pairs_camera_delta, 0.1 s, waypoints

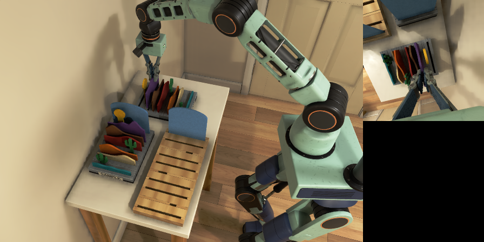R -109 -176 1332, -1 66 75, -96 -21 17, 5. Base. Camera 1823, 0 -65 -76

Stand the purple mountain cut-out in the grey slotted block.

position x=+1 y=+4 z=+3 rotation rx=+0.1 ry=+0.2 rz=+0.0 grip=-5 | base forward=+0 left=+0 turn_left=+0.0
